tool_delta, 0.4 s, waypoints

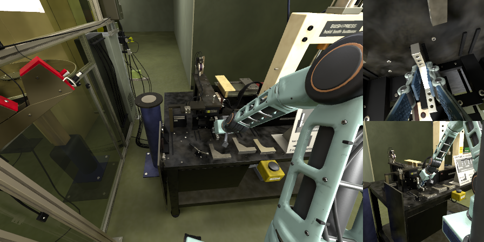R 199 561 581, -5 77 64, -100 0 -8, 13. Base. Camera 610, 0 65 76, 100 0 0

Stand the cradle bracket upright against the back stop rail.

R504500516500500499487 B501500500
